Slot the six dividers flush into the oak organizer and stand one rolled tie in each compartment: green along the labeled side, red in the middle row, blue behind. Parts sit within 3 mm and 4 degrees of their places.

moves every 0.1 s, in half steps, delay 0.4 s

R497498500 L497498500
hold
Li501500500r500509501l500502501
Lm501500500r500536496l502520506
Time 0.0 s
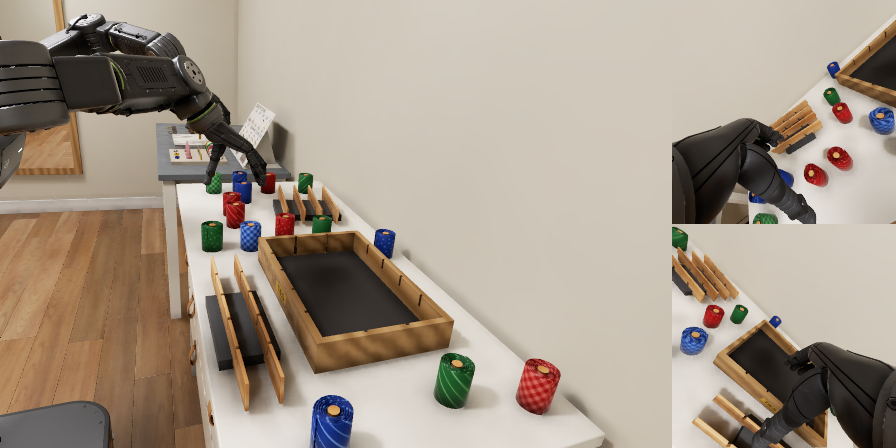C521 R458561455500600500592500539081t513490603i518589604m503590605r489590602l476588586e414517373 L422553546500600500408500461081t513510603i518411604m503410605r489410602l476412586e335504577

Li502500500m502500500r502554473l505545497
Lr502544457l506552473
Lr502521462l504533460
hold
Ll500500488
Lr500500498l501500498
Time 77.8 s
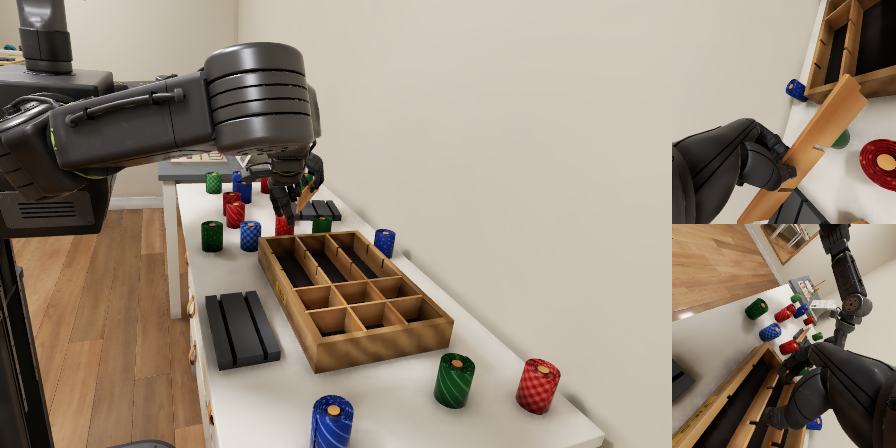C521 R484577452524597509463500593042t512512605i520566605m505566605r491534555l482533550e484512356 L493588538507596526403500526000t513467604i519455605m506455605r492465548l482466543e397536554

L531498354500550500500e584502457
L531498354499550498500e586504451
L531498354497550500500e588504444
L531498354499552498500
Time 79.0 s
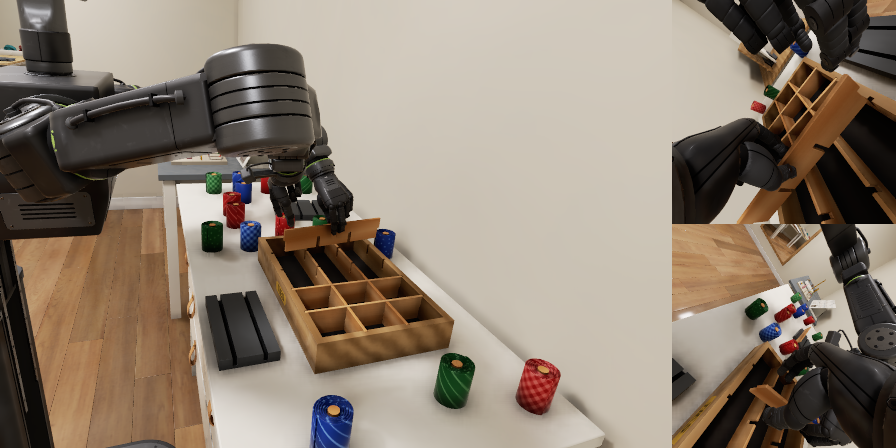C521 R484577452524597509463500593042t512512605i520566605m505566605r491534555l482533550e484512356 L511589467523597511457500590000t513467604i519455605m506455605r491465547l482465543e436539530

hold
hold
hold
hold
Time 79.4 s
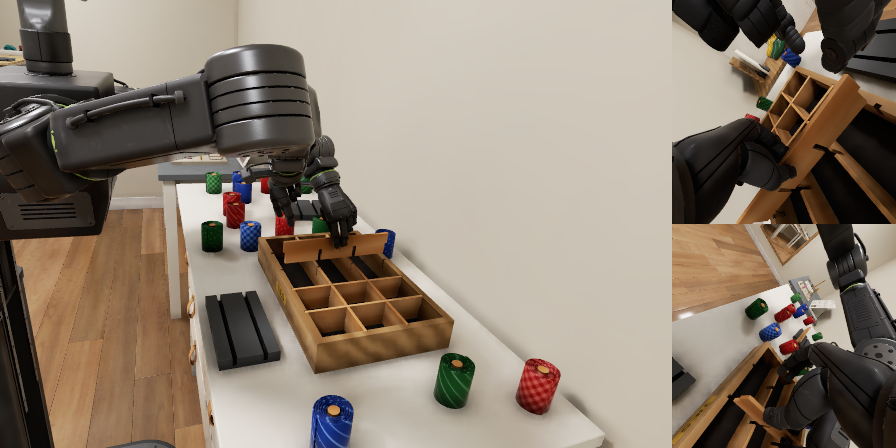C521 R484577452524597509463500593042t512512605i520566605m505566605r491534555l482533550e484512356 L512593462524597509463500593000t513467604i519455605m506455605r491464547l482465543e438542528

L495498504
hold
hold
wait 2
R510532500500496500500t500503500i500497500m500498500e509516508
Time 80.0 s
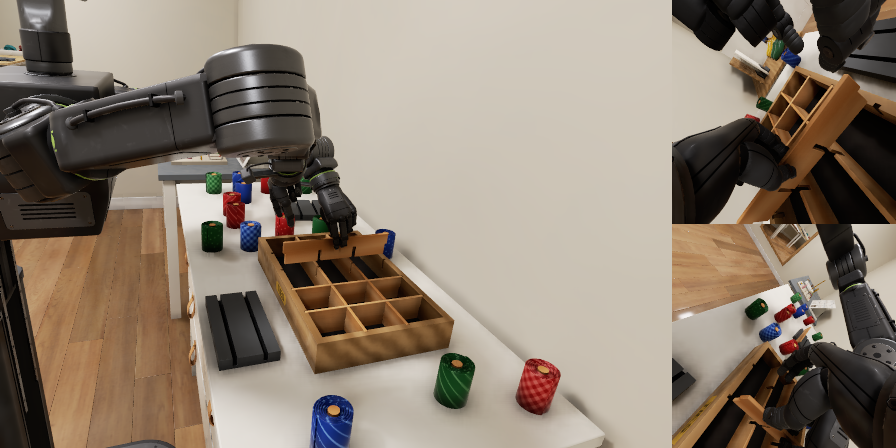C521 R484577452524597509463500593042t512512605i520566605m505566605r491534555l482533550e484512356 L511593462524597509463500593000t513467604i519455605m506455605r491464547l482465543e438542528

R523564502500492500500t500505500i500495500m500495500e517534515
R527582504t500505500
R522578505t500505500i500495500m500496500
R514556504t500504500i500495500m500496500
R507534502t500504500m500496500 L497498500
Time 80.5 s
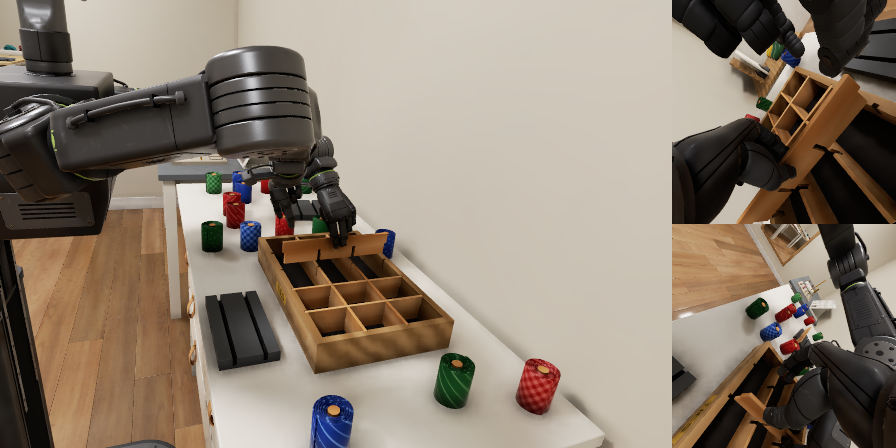C521 R486581452524597510462500592037t512514605i520564605m505564605r491534555l482533550e485514357 L511593462524597509463500593000t513467604i519455605m506455605r491464547l482465543e438542528

R500516500t500504500i500495500m500496500
Rt500505500i500496500m500496500 Lt504463475i496520489
Rt500505500i500495500m500496500
Rt500505500i500495500m500496500
